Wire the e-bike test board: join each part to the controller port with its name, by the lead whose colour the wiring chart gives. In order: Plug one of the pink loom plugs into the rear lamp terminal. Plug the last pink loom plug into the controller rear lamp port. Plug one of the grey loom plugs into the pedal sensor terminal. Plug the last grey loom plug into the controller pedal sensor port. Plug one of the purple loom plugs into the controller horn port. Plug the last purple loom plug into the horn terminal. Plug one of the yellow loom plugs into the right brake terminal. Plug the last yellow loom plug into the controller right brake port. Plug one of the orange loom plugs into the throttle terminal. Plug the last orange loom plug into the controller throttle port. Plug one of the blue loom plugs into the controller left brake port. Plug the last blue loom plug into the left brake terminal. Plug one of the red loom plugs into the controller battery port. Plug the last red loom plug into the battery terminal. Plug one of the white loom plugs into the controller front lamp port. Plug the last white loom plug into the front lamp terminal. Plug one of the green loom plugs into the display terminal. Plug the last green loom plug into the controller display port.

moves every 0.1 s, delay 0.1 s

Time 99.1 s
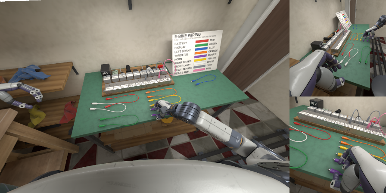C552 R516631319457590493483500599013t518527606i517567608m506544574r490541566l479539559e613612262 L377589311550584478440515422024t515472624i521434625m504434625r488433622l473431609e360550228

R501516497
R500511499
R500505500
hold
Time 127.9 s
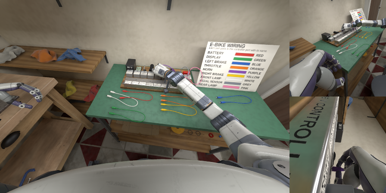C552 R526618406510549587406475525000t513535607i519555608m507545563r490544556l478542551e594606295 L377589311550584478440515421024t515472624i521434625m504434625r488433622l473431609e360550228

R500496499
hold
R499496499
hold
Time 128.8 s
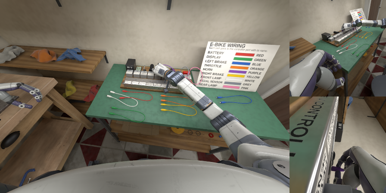C552 R526617406510549587406475525001t514534607i519555609m507545563r490544556l478542551e594606294 L377589311550584478440515421024t515472624i521434625m504434625r488433622l473431609e360550227

Rt503514492i502487492
Rt500503499i500497499
Rt500498500i499501500
Rt500496501i499504500
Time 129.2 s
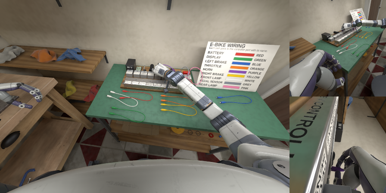C552 R526617406510549587406475525003t514533608i519556609m507545563r490544556l478542551e594606294 L377589311550584478440515421024t515472624i521434625m504434625r488433622l473431609e360550227

Rt500493499i499509499m500500502r500499501l500499501
Rt502491499i499512498m500499506r500500503
Rt502497499i499508499m500498507r500499504l500499504
Rt502501500i499502500m500499507r500498507l501499503
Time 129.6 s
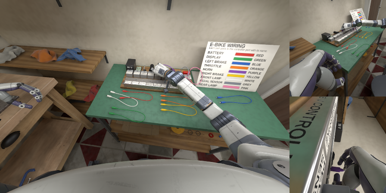C552 R526617406510549587407475525016t516525607i517567608m507543568r490543559l478541552e594606294 L377589311550584478440515421024t515472624i521434625m504434625r488433622l473431609e360550227

R499499496i500499500m500500505l501499506
R498494487500500501500t501501500m500501504r500499502
R497482479499500503500r500500502l501499504
R497466475495500506500l500500502
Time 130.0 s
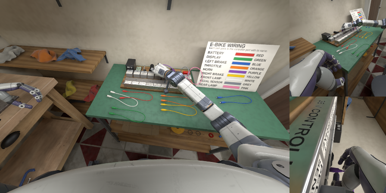C552 R526615402509549586407474525013t517527607i517567608m507544574r490541564l479539558e595608292 L377589311550584478440515421024t515472624i521434625m504434625r488433622l473431609e360550227

R497454472491501509500r500500502
R498454465486501513500r500499501
R499461456482502516500
R501473449479504517500l501500500
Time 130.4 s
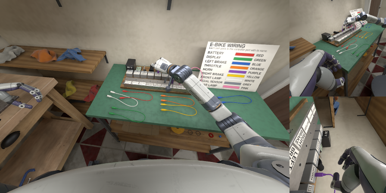C552 R525598388502564577412464532013t517527607i517567608m507544574r490540566l478539560e600605291 L377589311550584478440515421024t515472624i521434625m504434625r488433622l473431609e360550227

R501484444477506517500
R501492444476508517500
R502497447476510516500
R504503452476512515500
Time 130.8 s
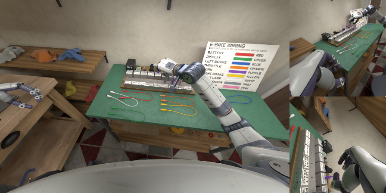C552 R525594366492583555425458552013t517527607i517567608m507544574r490540566l479539559e603607286 L377589311550584478440515421024t515472624i521434625m504434625r488433622l473431609e360550227

R506508457476514514500
R508512462477516514500
R509515467479517513500
R510518472480518513500
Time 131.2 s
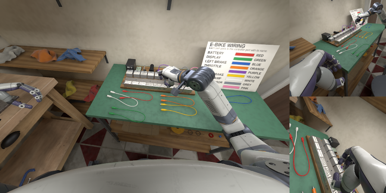C552 R527598350483594531446465576013t517527607i517567608m507544574r490540566l479539559e604611279 L377589311550584478440515421024t515472624i521434625m504434625r488433622l473431609e360550227

R511521476481520513500
R513524478481521513500e493519474
R513526478482521512500
R514528478483521512500
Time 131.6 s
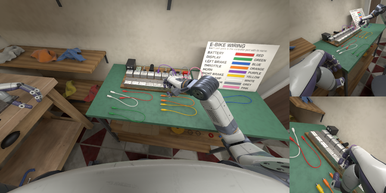C552 R532607340472595513474479594013t517527607i517567608m507544574r490540566l479539559e602618269 L377589311550584478440515421024t515472624i521434625m504434625r488433622l473431609e360550227

R513530476485521512500
R513534473487520512500
R511535474489517510500
R508533479492512507500
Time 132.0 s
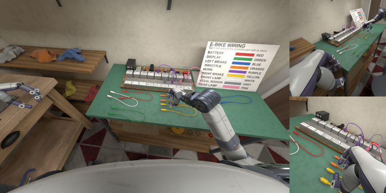C552 R536619330460591505502495600013t517527607i517567608m507544574r490540566l479539559e600624251 L377589311550584478440515421024t515472624i521434625m504434625r488433622l473431609e360550227

R505526487495508504500
R502515494
hold
hold
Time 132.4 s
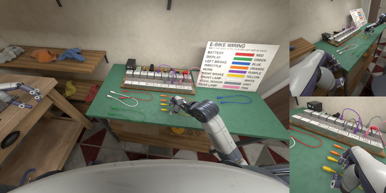C552 R538626327457590504509500600013t517527607i517567608m507544574r490540566l479539559e599625242 L377589311550584478440515421024t515472624i521434625m504434625r488433622l473431609e360550227

hold
R494501501
R488503502
R483507503500499501500
R483511502
